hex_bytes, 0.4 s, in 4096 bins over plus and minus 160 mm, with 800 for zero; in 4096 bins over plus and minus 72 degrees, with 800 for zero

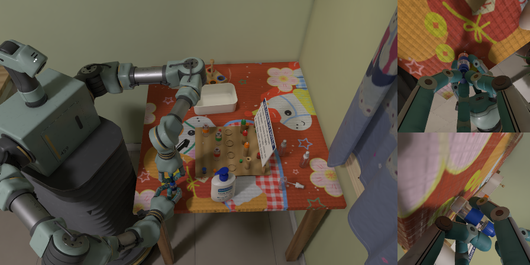R -132 1077 602, 29 41 87, 11 -91 39, 29, tips 0 28 102, 20 7 151, -17 4 150. L -129 996 613, 0 100 0, 98 0 -20, 7, tips 0 11 146, 10 -6 146, -11 -6 146. Base. Camera 1102, -2 77 64, 100 3 0

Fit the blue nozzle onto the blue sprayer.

800800800800800800E6F800800800800800800800800800801800858800800800FFF800800800800800800800800800800800800
